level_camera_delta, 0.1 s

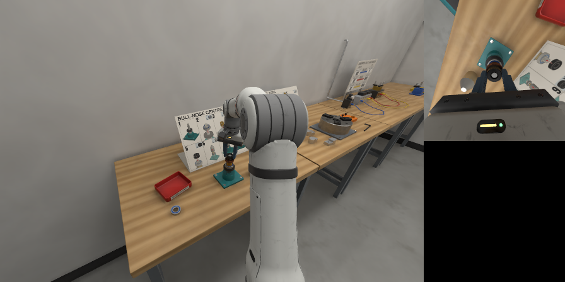R 83 462 620, 0 100 -1, -91 0 42, 33. Camera 608, 0 53 85, 100 0 0

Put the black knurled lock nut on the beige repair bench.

R500498500500443501468
